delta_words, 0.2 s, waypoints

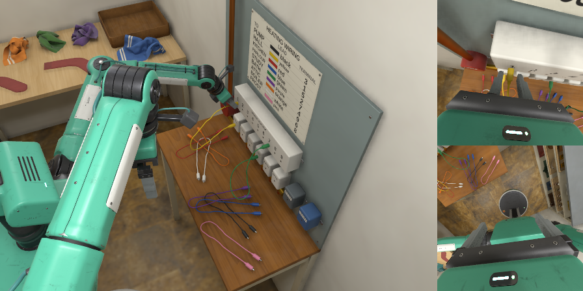R -142 577 456, 0 100 0, 16 0 -99, 110. L 53 1009 1149, 51 83 23, 41 0 -91, 31. Base. Camera 2110, 0 74 67, 100 1 0

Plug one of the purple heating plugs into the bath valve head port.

R right 0 tipaway 0 L left 1 up 1 near 1 B500500500
